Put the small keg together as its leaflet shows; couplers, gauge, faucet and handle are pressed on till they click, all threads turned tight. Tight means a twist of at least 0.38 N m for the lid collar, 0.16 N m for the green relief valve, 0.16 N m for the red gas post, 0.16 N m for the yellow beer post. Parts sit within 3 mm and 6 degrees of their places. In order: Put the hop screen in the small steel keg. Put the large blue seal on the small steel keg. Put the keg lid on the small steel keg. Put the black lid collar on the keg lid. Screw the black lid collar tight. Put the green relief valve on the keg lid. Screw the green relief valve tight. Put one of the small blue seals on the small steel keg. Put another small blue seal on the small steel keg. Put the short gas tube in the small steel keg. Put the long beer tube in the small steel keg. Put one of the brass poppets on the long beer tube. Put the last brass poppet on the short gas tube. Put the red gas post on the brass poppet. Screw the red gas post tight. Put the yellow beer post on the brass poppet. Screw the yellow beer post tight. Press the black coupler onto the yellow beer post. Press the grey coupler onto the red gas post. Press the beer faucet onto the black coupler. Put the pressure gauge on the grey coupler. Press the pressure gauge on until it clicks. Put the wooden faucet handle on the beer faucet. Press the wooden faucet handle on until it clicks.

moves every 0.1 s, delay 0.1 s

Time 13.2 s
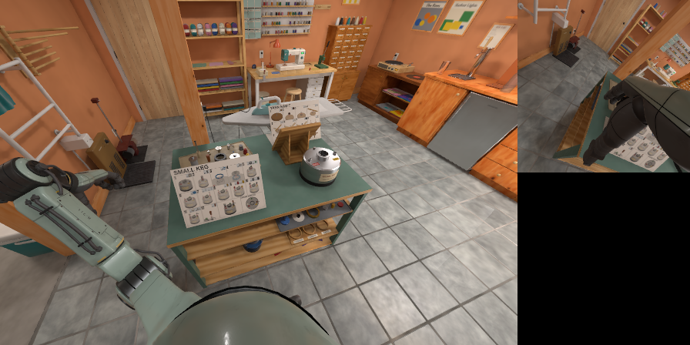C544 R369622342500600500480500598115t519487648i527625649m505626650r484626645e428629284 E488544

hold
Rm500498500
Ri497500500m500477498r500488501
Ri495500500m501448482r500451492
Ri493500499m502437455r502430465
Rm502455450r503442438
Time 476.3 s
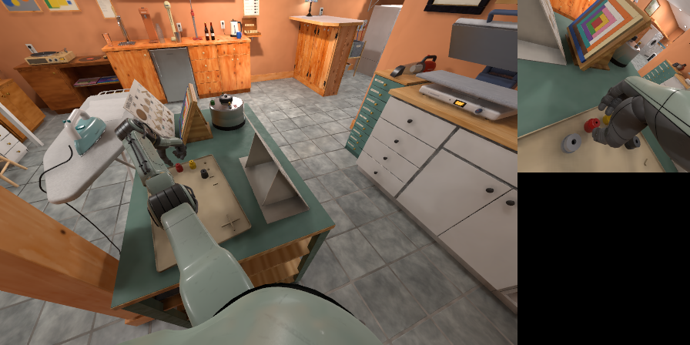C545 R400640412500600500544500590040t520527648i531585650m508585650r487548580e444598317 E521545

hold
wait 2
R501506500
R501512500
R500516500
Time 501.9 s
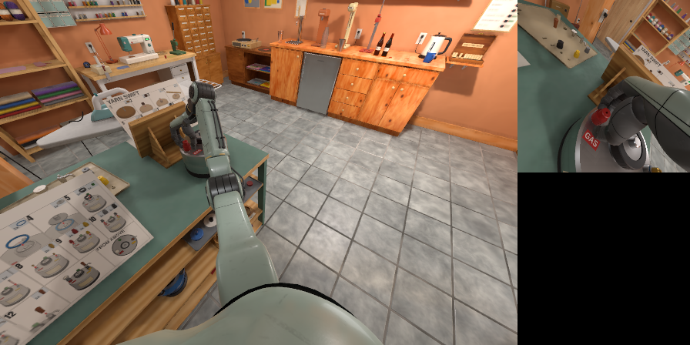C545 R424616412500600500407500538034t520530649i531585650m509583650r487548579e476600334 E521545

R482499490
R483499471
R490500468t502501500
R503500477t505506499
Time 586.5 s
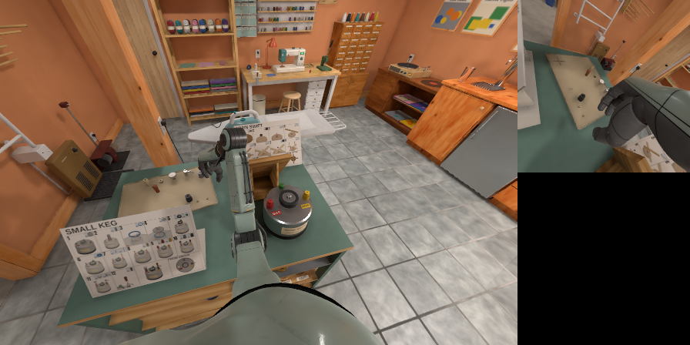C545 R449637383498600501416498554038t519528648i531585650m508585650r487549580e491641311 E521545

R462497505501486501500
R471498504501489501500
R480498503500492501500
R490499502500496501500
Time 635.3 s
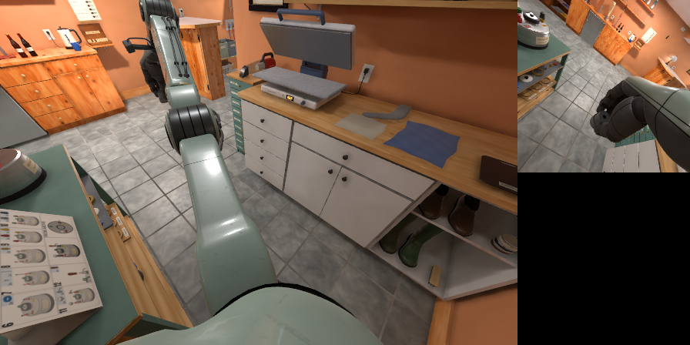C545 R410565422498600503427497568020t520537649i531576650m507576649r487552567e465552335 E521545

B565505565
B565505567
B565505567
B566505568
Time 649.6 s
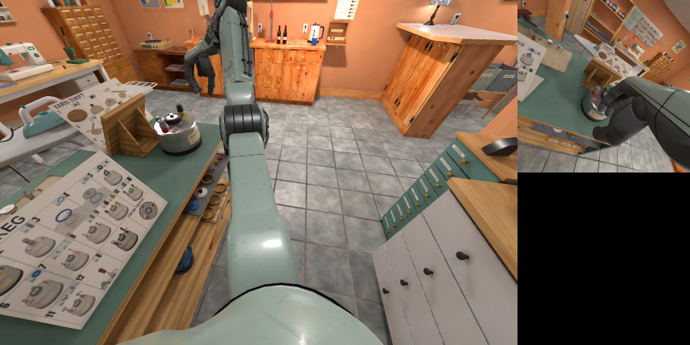C545 R450561420496600502408496540035t519529649i531583650m508583650r487549580e492554342 E521545

B443503443
B441504440
R500500500 B439504438
B437504438
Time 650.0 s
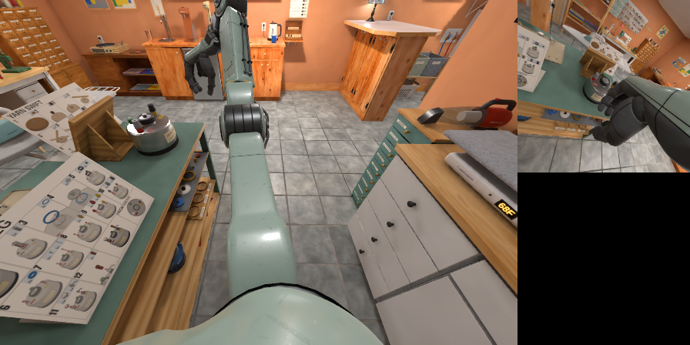C545 R450561420496600502408496540035t519529649i531583650m508583650r487549580e492554342 E521545

B436504438
B436504436
B435504435
B435504434
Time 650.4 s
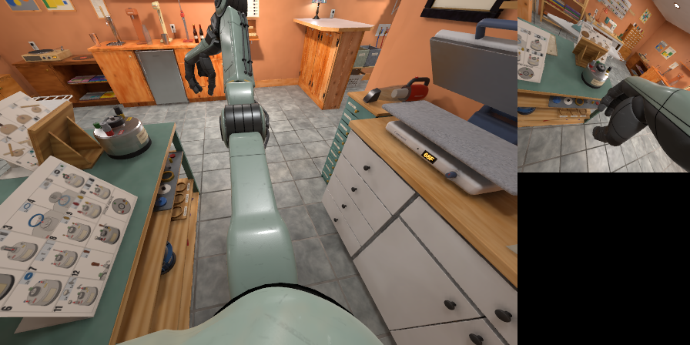C545 R450561420496600502408496540035t519529649i531583650m508583650r487549580e492554343 E521545

B435505433
B434505433
B434504436
B435504437
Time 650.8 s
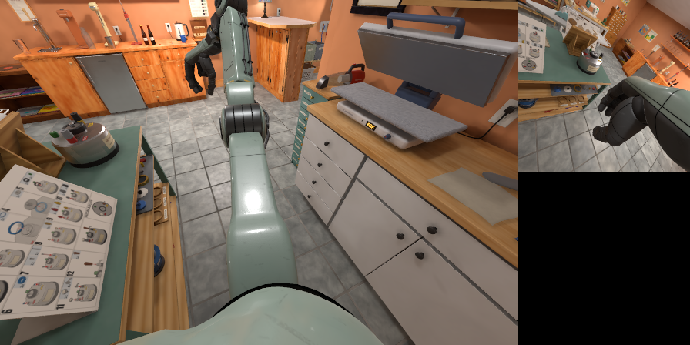C545 R450561420496600502408496540035t519529649i531583650m508583650r487549580e492554342 E521545

R498501500500500499500 B436505435
B437505436
B438504440
B440504441
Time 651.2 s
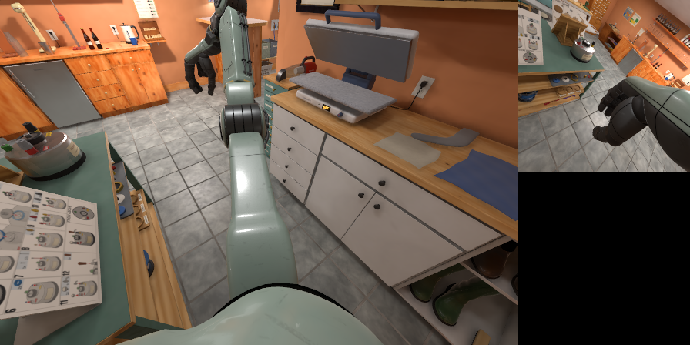C545 R450561420497600502408496540035t519529649i531583650m508583650r487549580e491554342 E521545

B441504441
B443504444
B445504447
B448503450
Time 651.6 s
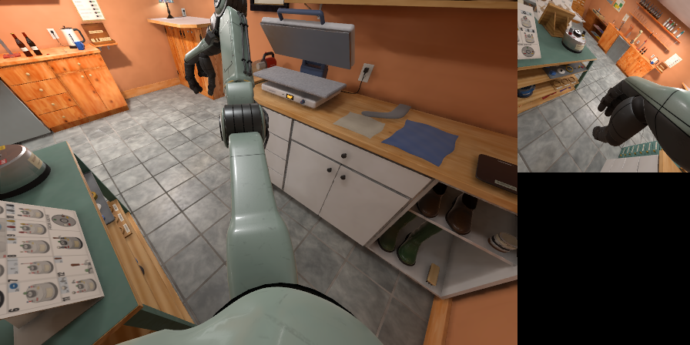C545 R450561420496600502408496540035t519529649i531583650m508583650r487549580e491554343 E521545

R499500500 B450503454
B453503456
B456502459
R500500501 B458502463
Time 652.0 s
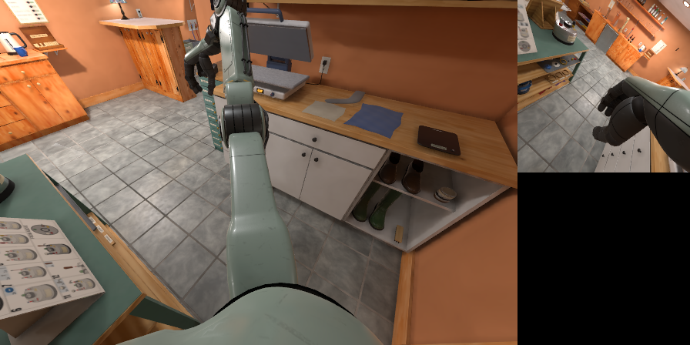C545 R450561420497600502408496540035t519529649i531583650m508583650r487549580e492554343 E521545

B461502465
R499500500 B465501468
B468501473
B472501476
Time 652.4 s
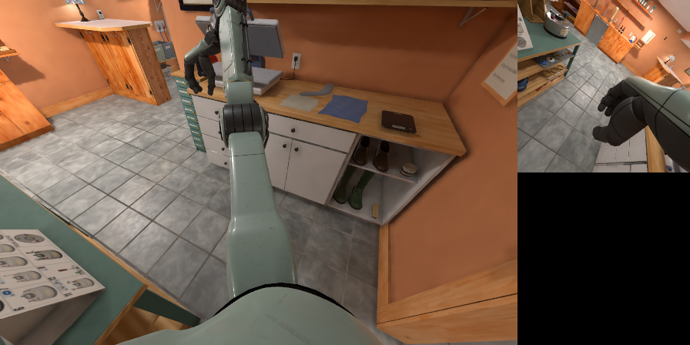C545 R450561420496600502408496540035t519529649i531583650m508583650r487549580e492554343 E521545

B475501479
B479500483
R499500500 B483500487
B486500488
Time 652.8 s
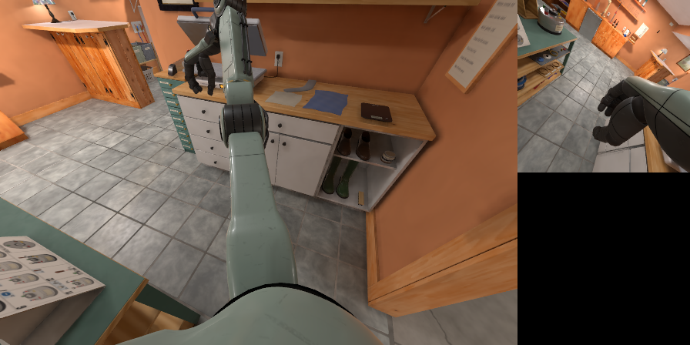C545 R450561420496600502408496540035t519529649i531583650m508583650r487549580e491554343 E521545

B490500490
B494500494
hold
R500501501
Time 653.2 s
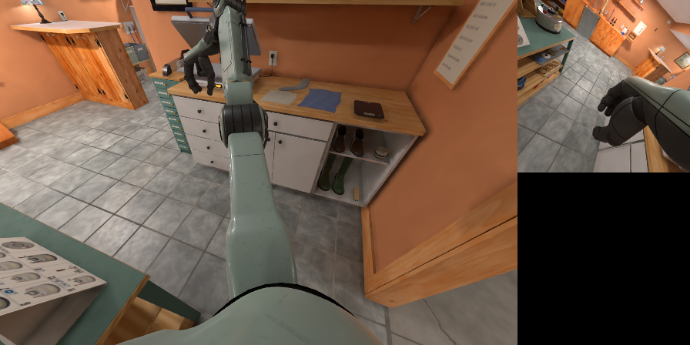C545 R450561420497600502408496540035t519529649i531583650m508583650r487549580e491554343 E521545

hold
hold
hold
hold
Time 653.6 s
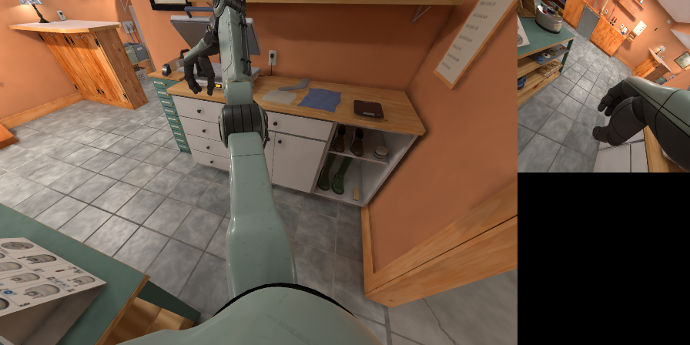C545 R450561420497600502408496540035t519529649i531583650m508583650r487549580e491554342 E521545

hold
hold
B498500502
B492500507
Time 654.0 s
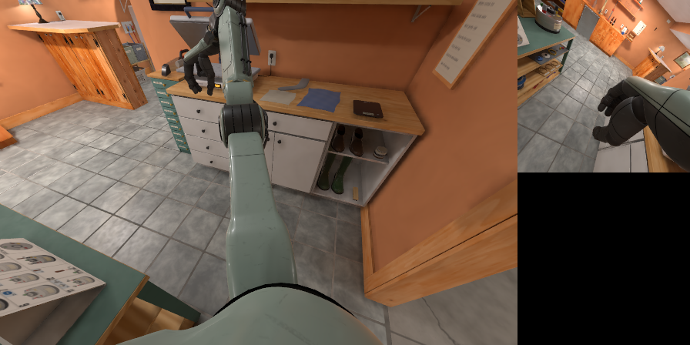C545 R450561420497600502408496540035t519529649i531583650m508583650r487549580e491554342 E521545

B484500515
B475499525
R497498497 B467499534
B461498539
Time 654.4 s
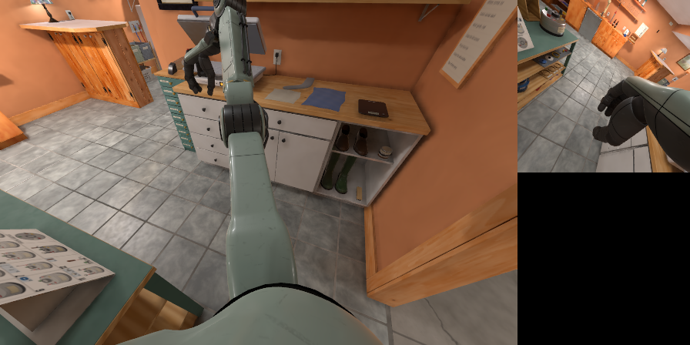C545 R450561420496600501408496540035t519529649i531583650m508583650r487549580e491554342 E521545

R499499498 B455498544
B449497547
R500499499 B445497550
B442497552
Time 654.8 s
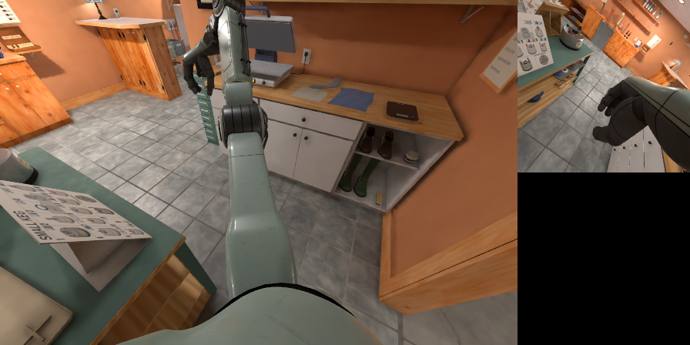C545 R449561420496600501408496540035t519529649i531583650m508583650r487549580e491554342 E521545

B440496554
B440496555
B441496552
B443497549
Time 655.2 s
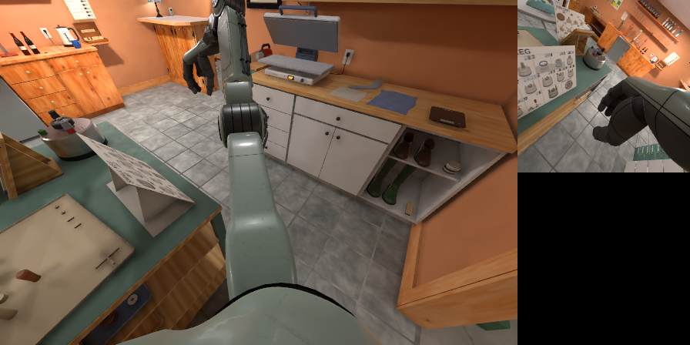C545 R449561420497600501408496540035t519529649i531583650m508583650r487549580e491554342 E521545

B445497546
B449497543
B455497539
B461498532
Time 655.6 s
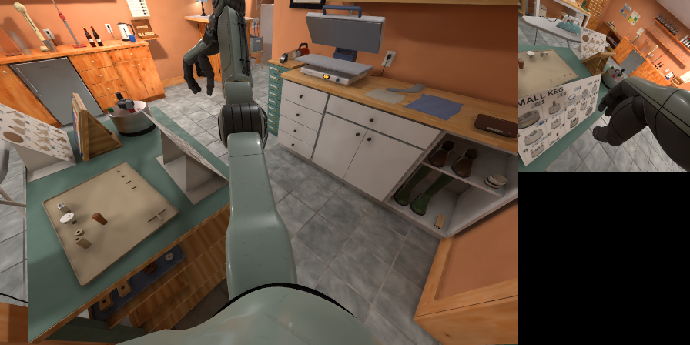C545 R449561420497600502408496540035t519529649i531583650m508583650r487549580e491554343 E521545

B468498525
Ri500499500 B476499519
R502500501 B485499512
R503501502 B493499506
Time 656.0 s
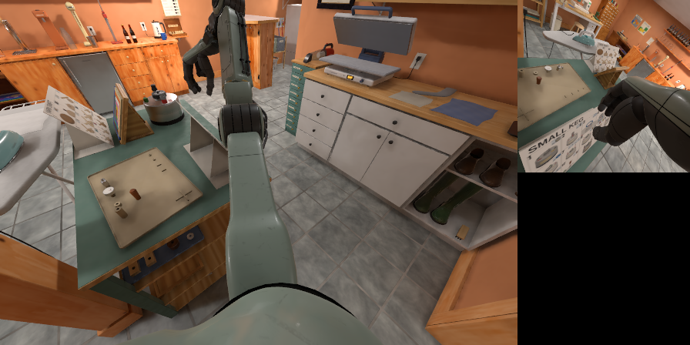C545 R449561420497600502408496540035t519529649i531583650m508583650r487549580e491554343 E521545

hold
hold
hold
hold
